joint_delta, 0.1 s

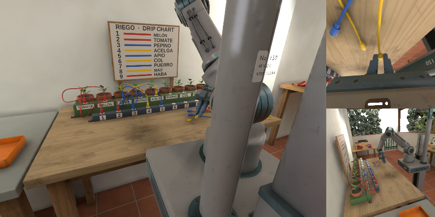R joints -6 43 -46 119 48 74 -4, 392 -101 58, -21 53 -82, -93 -37 -1, 13. Torso joints 508. Base. Camera -228 299 367, 88 -30 -36, -32 -95 1

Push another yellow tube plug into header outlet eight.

R373401391525435387563487 B500500500
